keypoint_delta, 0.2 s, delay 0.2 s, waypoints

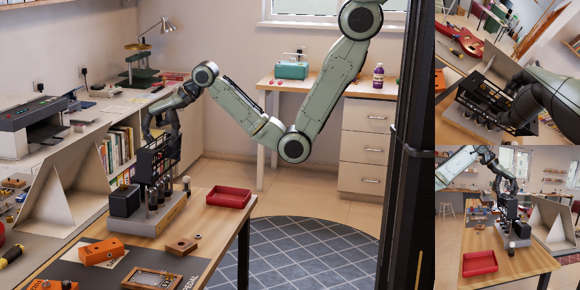R -179 559 1677, -9 100 2, -94 -9 31, 51, tips 19 21 148, 30 90 150, 8 90 150, -13 52 68. Base. Camera 839, 0 32 95, 100 0 0

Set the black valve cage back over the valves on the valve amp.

R478557504511494500536507490t501520496i499490498m499490497r500500500 B500500501
